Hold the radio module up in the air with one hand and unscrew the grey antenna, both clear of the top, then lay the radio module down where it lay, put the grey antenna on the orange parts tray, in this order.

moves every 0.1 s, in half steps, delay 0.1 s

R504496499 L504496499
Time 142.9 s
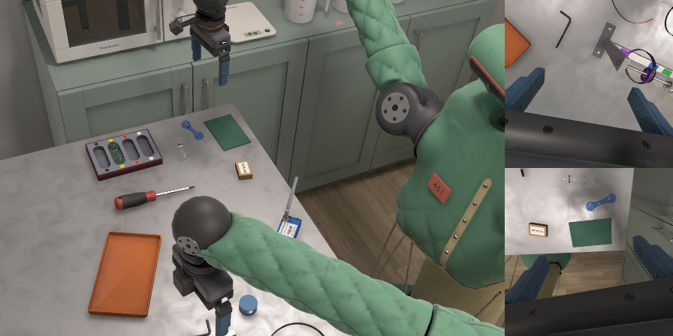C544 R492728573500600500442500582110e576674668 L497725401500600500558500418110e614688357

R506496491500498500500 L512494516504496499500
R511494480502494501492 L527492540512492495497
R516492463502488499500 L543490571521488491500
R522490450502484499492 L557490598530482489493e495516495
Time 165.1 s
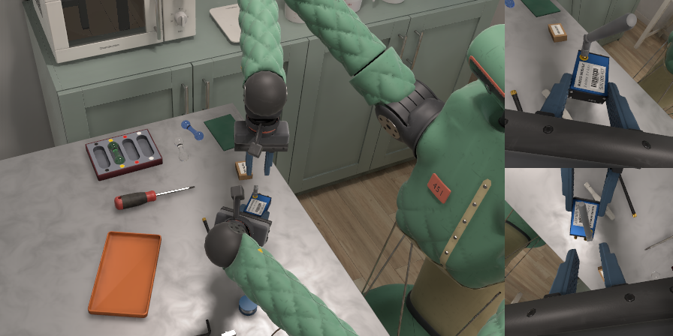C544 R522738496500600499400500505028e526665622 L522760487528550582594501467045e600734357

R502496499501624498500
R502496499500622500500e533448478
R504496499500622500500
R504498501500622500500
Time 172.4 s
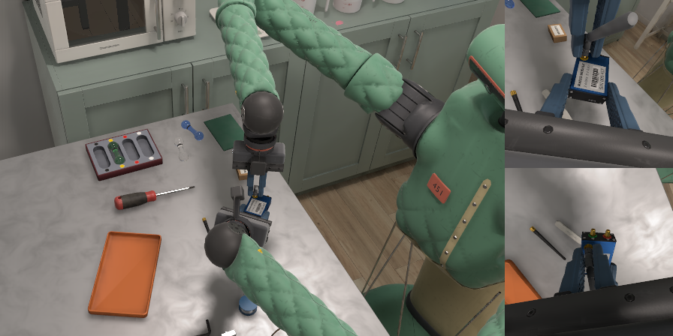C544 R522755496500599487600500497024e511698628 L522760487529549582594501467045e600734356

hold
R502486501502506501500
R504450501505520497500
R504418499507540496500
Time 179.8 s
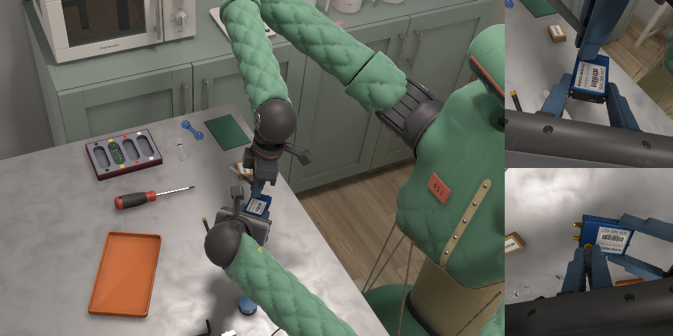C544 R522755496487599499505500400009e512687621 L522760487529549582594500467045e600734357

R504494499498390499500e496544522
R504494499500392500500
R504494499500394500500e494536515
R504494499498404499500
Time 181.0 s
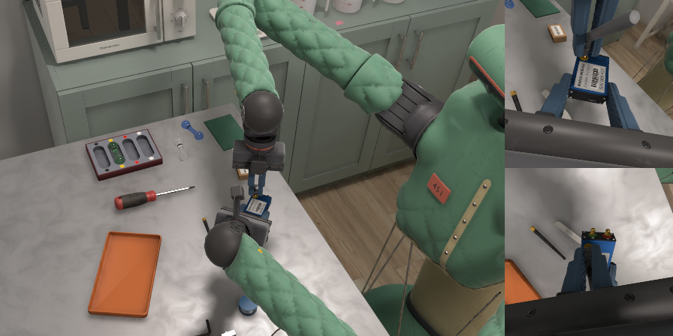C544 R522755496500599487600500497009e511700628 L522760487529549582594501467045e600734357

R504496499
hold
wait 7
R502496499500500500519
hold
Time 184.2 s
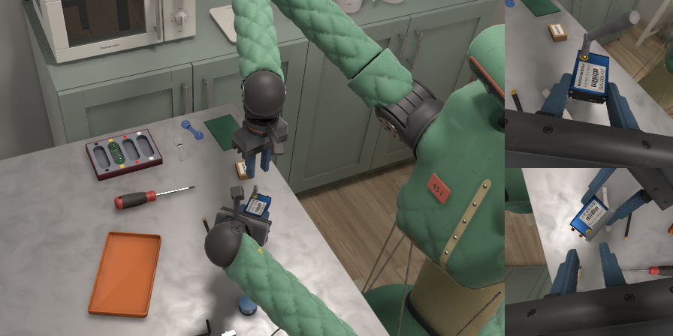C544 R522738496501600499412500452028e522671622 L522760487528550582594501467045e600734357

R504496499500624500500
R502498501500622500500
R502496501501624498500
R504496499501622498500e531446477
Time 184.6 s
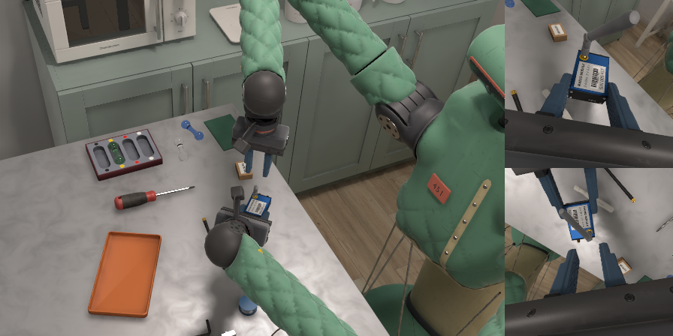C544 R522738496500600499407501537028e528661621 L522760487528550582594501467045e600734357

R504496499500620500500
R504496499502622501500
R502496499502624501500
R502496499500624500500
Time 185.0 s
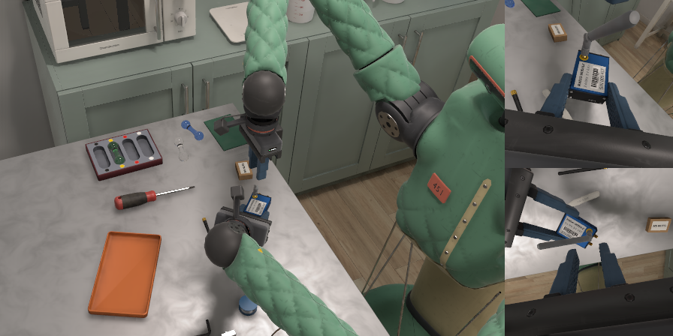C544 R522738496501600499458501591028e538649618 L522760487528550582594501467045e600734357

R502496499498624499500
R504496501498624499500
R504496501497622497500
R504502499493620496500e557446451
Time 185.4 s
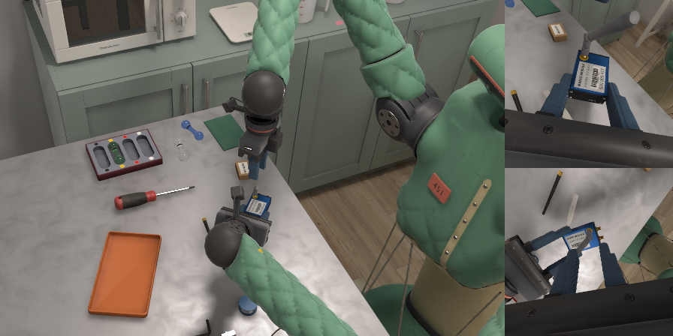C544 R522738496501600499544501590028e552633610 L522760487528550582594501467045e600734357

R502526499491616495500e526472464
R502552501489606495500e488498476
R501572502489578495500e450524493
R502572501489550495490e434538501
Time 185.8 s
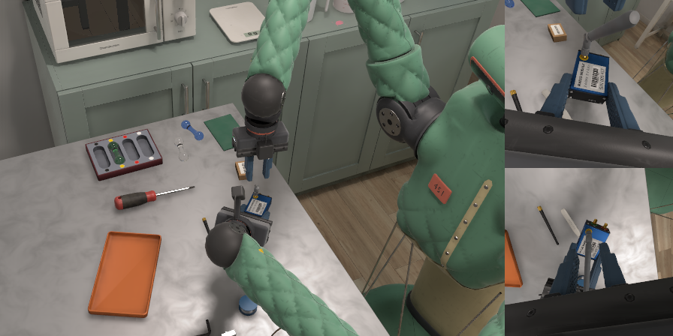C544 R522743496501600492598501519028e560626605 L522760487528550582594501467045e599734357

R504554499492524498500e437540502
R504526499e456528501
Re472516497
hold
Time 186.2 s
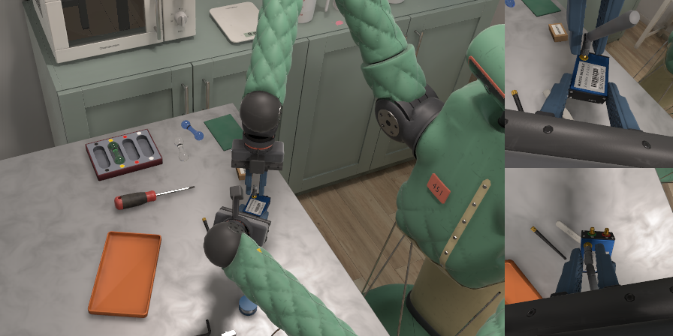C544 R521755496500599487600499496018e551632607 L522760487528550582594500467045e599734357

R502496499
hold
hold
hold
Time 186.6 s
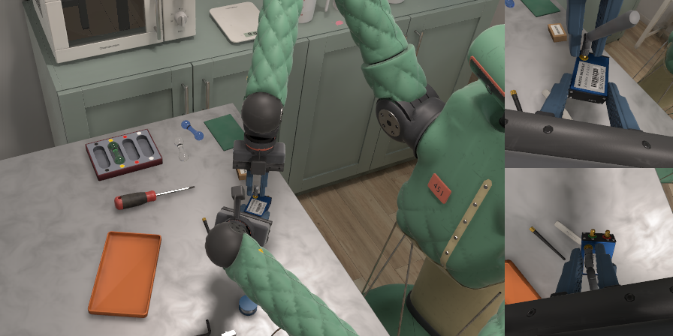C544 R522755496500599487600500497018e551633607 L522760487528550582594501467045e600734357

hold
R504496499500500500482
hold
hold
hold
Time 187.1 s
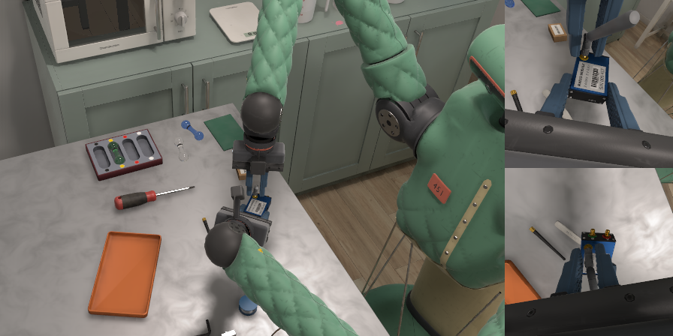C544 R522755496500599487600499497018e551633607 L522760487528550582594501467045e600734357

hold
R504496499500484500500
R504496499500458500500
R504498499498426499500
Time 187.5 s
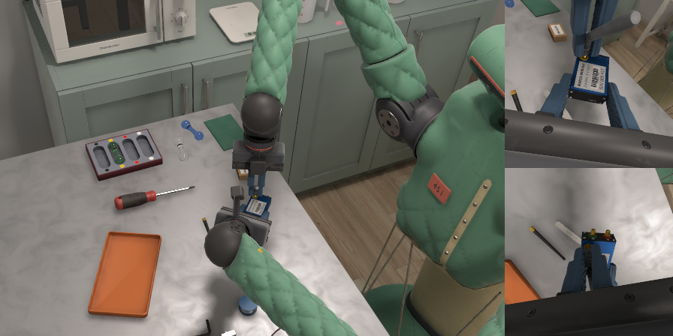C544 R522755496501599487600500500009e550634608 L522760487529550582594501467045e599734357

R504498501498398499500
R504498501498382501500
R504496499498374499500
R505496497500374500500
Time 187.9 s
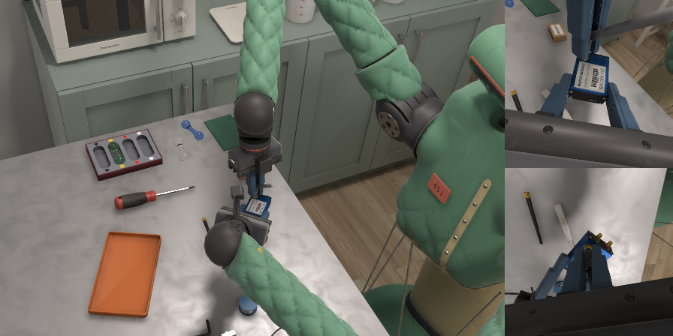C544 R522755497508599489579500561009e536650617 L522760487529550582594501467045e599734357

R505496497500374500500
R505496497498374499500
R504496499498374499500
R504494501498376499500e457540476
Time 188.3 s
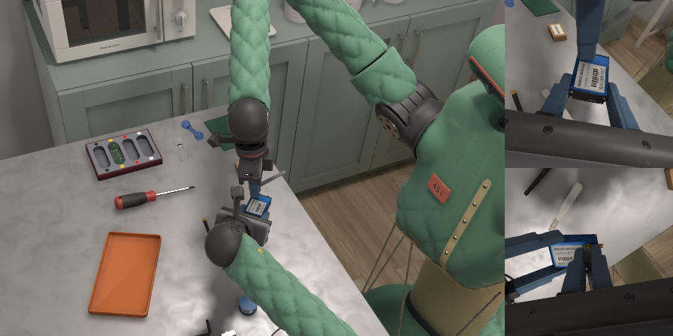C544 R522755496513599500501500600009e525662616 L522760487529550582594500467045e600734357

R504494499498376499500
R502496499498376499500
R503494497498372499500e468530479
R505494497498374499500
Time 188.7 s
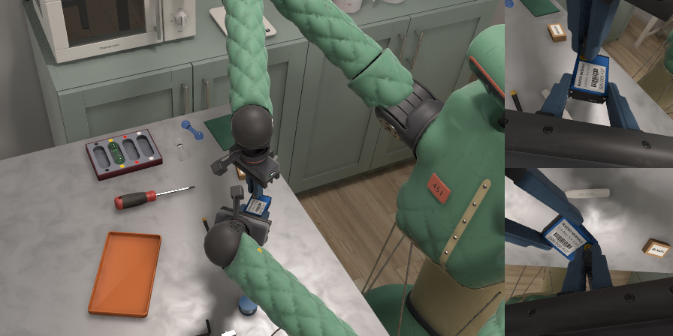C544 R522755497508599510423500564009e518667613 L522760487529550582594500466045e599734357

R504494499498374499500e473534491
R504494499498376499500
R504494499498374499500e480538505
R505494497498374499500
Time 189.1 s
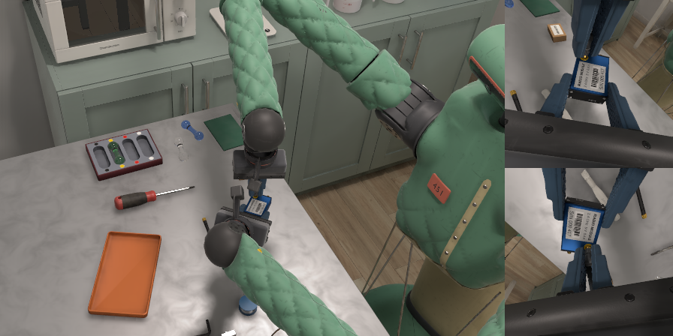C544 R522755496499599513400500492009e514673612 L522760487529550582594500466045e599734357

R505494497498378499500e485542517
R505494497498380499500
R504494499498384499500e489546526
R504494499498384499500
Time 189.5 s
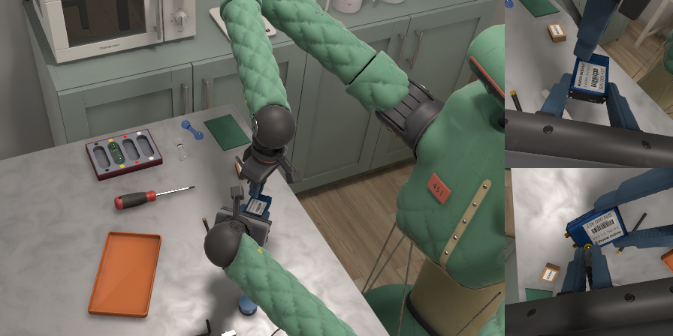C544 R522755496489599507451500413009e512680616 L522760487529549582594500466045e600734357

R504494499498384499500e494548530
R505492497498386499500
R507494498498388499500e495548528
R507492498498390499500
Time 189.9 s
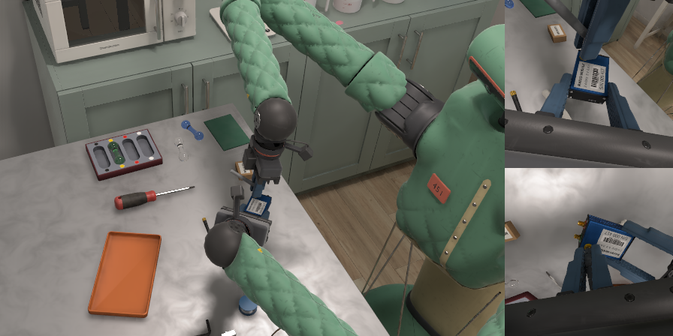C544 R522755496487599496530500405009e512688622 L522760487529549582594500467045e600734357

R504494499498392499500e496544524
R504494499498390499500
R504494499498400499500e494536513
R504492499498414499500
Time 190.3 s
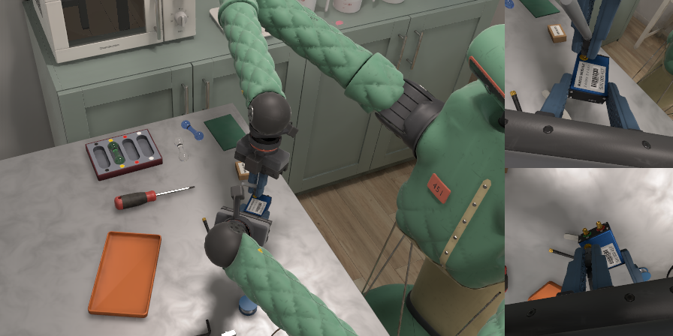C544 R522755496494599488588500453009e512696627 L522760487529549582594500467045e600734357

R504494499498440499500
R504494499498472499500
hold
hold
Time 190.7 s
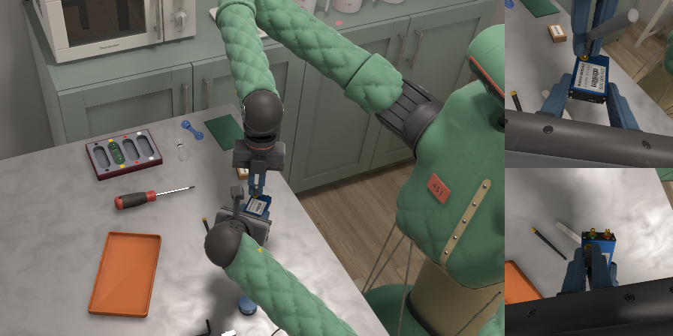C544 R522755496500599487600500495009e511699629 L522760487529549582594500467045e600734357

R502498501500500500500
hold
hold
R504494499
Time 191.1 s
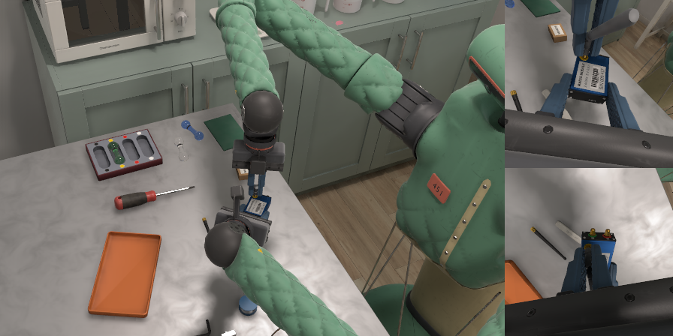C544 R522755496500599487600500496009e511699629 L522760487529550582594500467045e600734357

R504498499
hold
R502498501
R502496501
hold
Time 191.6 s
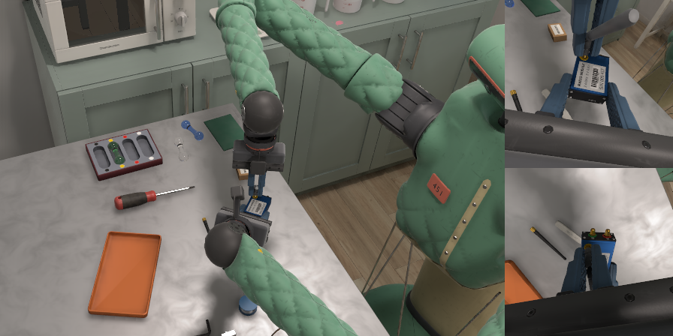C544 R522755496500599486600500495009e511699629 L522760487529550582594501467045e600734357

hold
R504496499500500500519
hold
hold
hold
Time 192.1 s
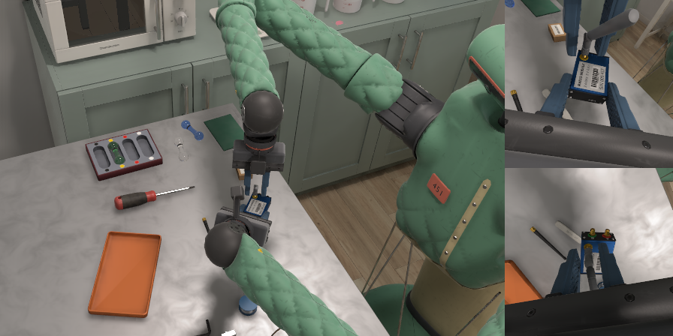C544 R522755496500599486600500495026e511699629 L522760487528550582594501467045e600734357

R502494501
R502464501502512499500
R504426499507528496500
R507408498512558495500e503446472
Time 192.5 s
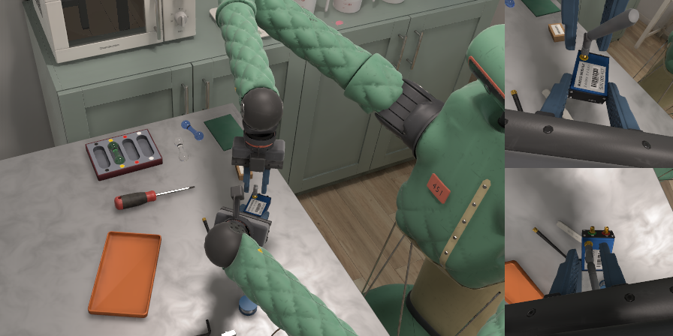C544 R522753496500599487600499493028e512698629 L522760487528550582594501467045e600734356

R505420497514586493500e504442468
R504452499512606493500e505452472
R502478501510614494500e506460479
R501494502507618496500e507466483
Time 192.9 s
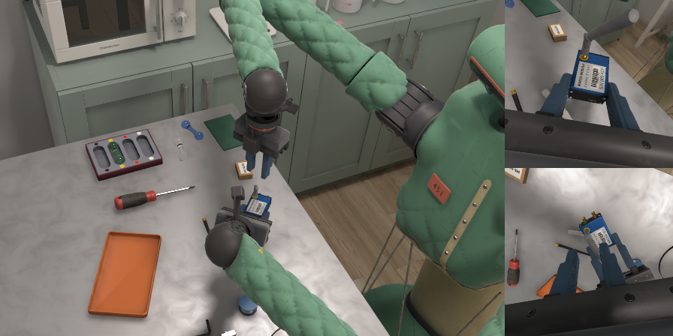C544 R522737496500600496575497434028e514686624 L522760487528550582594501467045e600734357

R502496501505618497500
R504496499502618499500e509470488
R504496499502618499500
R504498499502618499500
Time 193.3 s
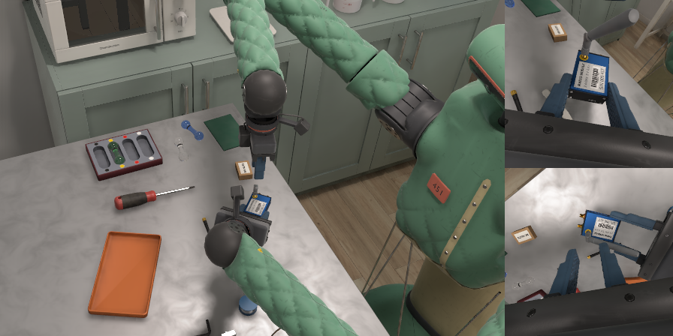C544 R522737496500600499512499401028e516679623 L522760487528550582594501467045e600734357

R502498499500622500500e515468491
R502496499500624500500
R502496501500624500500e517468492
R504496501500624500500
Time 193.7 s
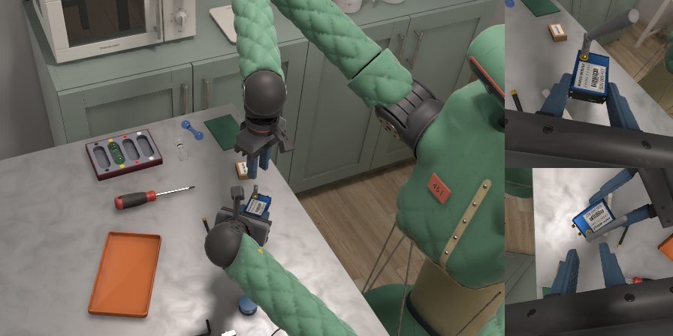C544 R522737496501600499426500433028e521672622 L522760487528550582594501467045e600734357

R504496499502624499500
R504496499501624498500e525454484
R502496499500622500500
R504498501500622500500e527454482
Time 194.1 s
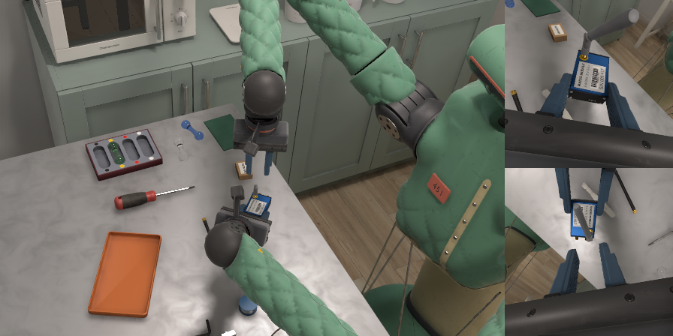C544 R522737496501600499401501514028e527663621 L522760487528550582594501467045e600734357

R502496499500624500500
R502496499501622498500
R504496499501624498500
R504496501500624500500
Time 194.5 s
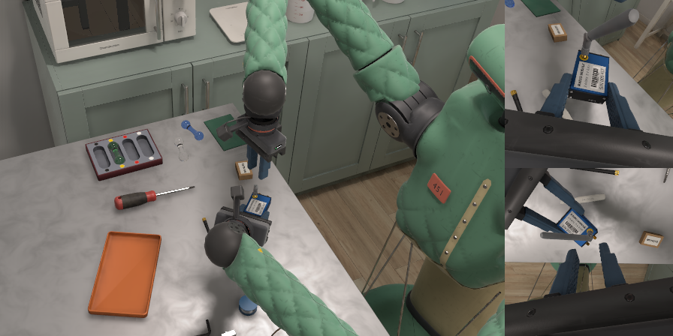C544 R522737496501600499448501585028e535652619 L522760487528550582594501467045e600734357

R504496501502622501500
R502496499500622500500
R502496499498624499500
R504496501497622497500
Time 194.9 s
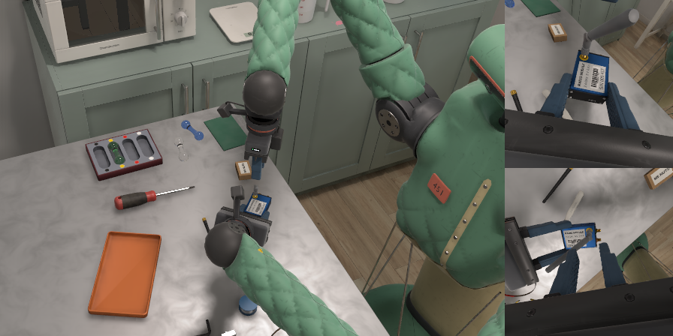C544 R522738496500600499532501595028e548637612 L522760487528550582594501467045e600734357

R504496501495618497500e554448454
R502508501493614496500e527472468
R502534499491610495500e495494478
R502560501489596495500e466514487
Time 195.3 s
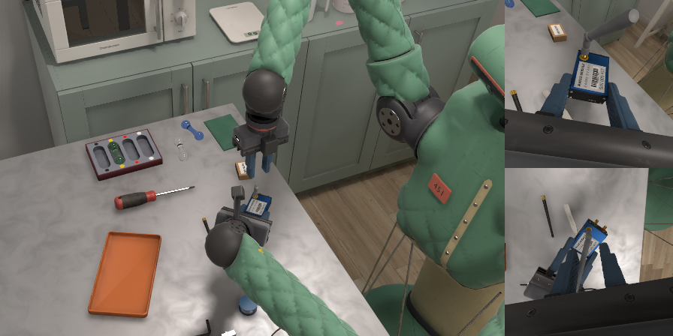C544 R522739496501600494592502540028e562626605 L522760487528550582594501467045e599734357

R502574501489570495500e441530495
R502566499490540497490e435540503
R504546499494518498500e441536503
R504520499e461524500
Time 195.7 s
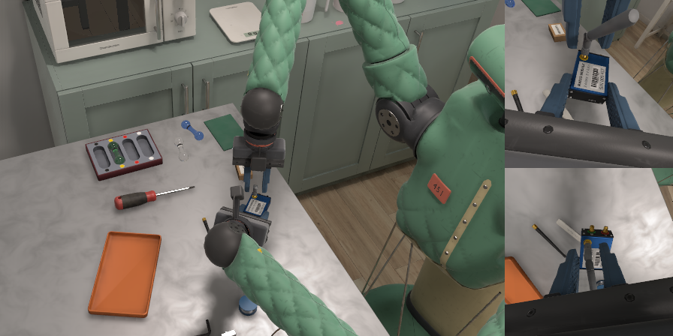C544 R522753496500599487600500496024e554630606 L522761487528550582594501467045e599734357

hold
hold
hold
hold
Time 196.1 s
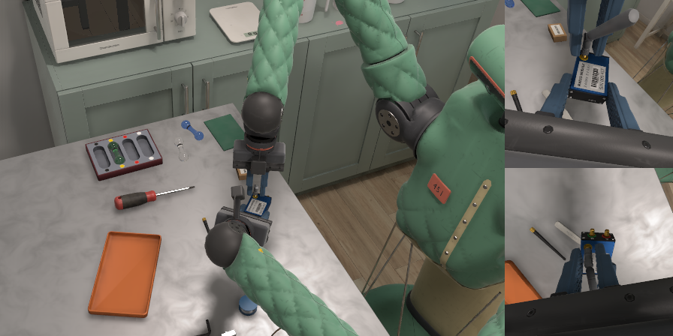C544 R522755496500599487600500496018e551633607 L522760487528550582594501467045e600734357

R502498501498500499500
hold
hold
hold
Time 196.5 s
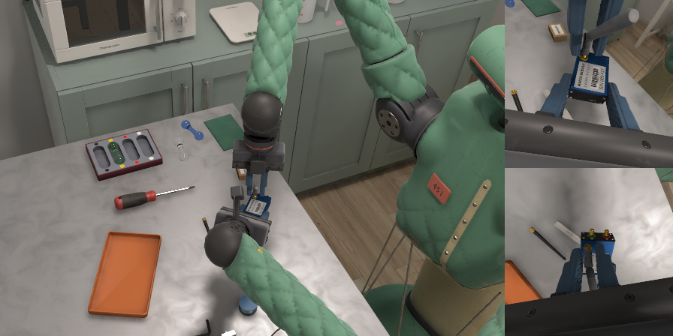C544 R522755496500599486600499496018e551633608 L522760487528550582594501467045e599734357

hold
R502496499500500500482
hold
hold
hold
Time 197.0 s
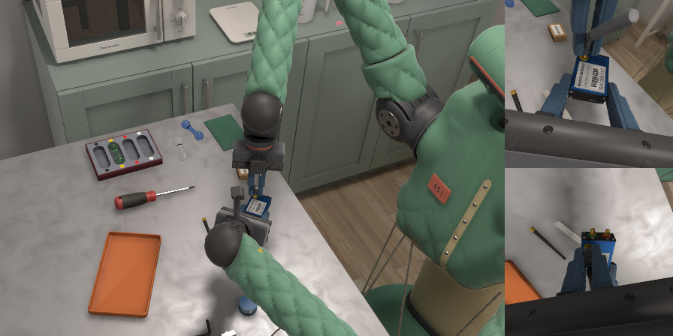C544 R522755496500599486600499496009e551633608 L522760487529550582594501467045e599734357

R504496499501488502500
R504496499501464502500
R504498499502434501500
R502498501500408500500
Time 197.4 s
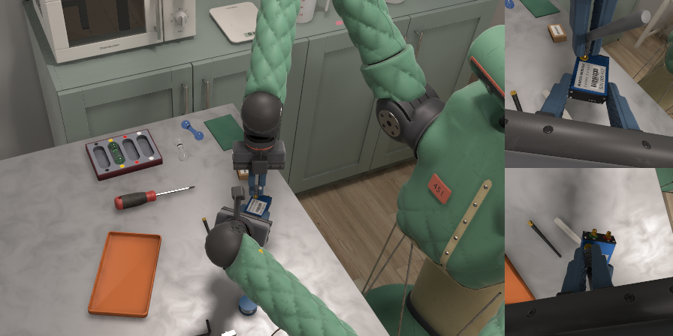C544 R522755496501599487599500512009e549635609 L522760487528550582594501467045e600734357

R502498501500392500500
R502496499500384500500
R505494497500384500500
R505494497500382500500
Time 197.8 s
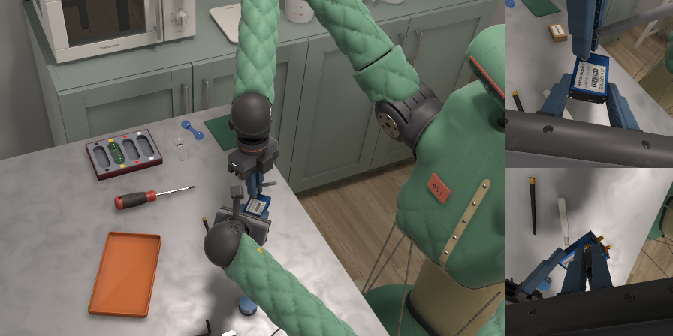C544 R522755496510599492562500578009e534652617 L522760487528550582594501467045e600734357

R505494497500386500500
R504494499498384499500
R502494499498384499500
R502494499498382499500e459536477
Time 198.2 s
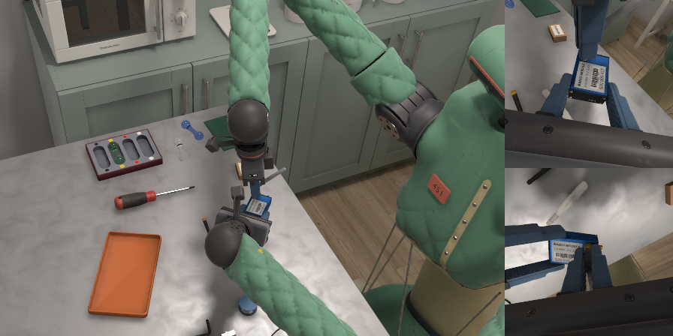C544 R522754496513599502486500599009e524662616 L522760487529550582594501467045e600734356

R503494497498382499500
R503494497498384499500e466530479
R505492497498394499500
R505494497498412499500
